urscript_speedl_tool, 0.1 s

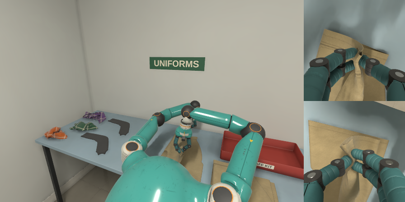R 146 565 808, -14 99 2, -98 -14 16, 0, tips 0 -12 145, 12 3 146, -12 2 146. L 280 636 1211, -9 93 36, 98 14 -14, 0, tips 0 14 144, 12 -3 146, -12 -4 146. Base. Camera 735, -1 32 95, 100 3 0

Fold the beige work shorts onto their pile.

speedl(in_tool([-0.017, 0.061, -0.012, -0.12, -0.04, 0.08]), a=5) # right
rq_move(255) # right
set_thumb([0.000, 0.000, 0.000]) # right
set_index([0.000, 0.000, 0.000]) # right
set_middle([0.000, 0.000, 0.000]) # right
speedl(in_tool([0.017, -0.041, -0.004, -0.01, 0.05, 0.09]), a=5) # left
rq_move(255) # left
set_thumb([0.000, 0.000, 0.000]) # left
set_index([0.000, 0.000, 0.000]) # left
set_middle([0.000, 0.000, 0.000]) # left
set_base([0.000, 0.000, 0.00])
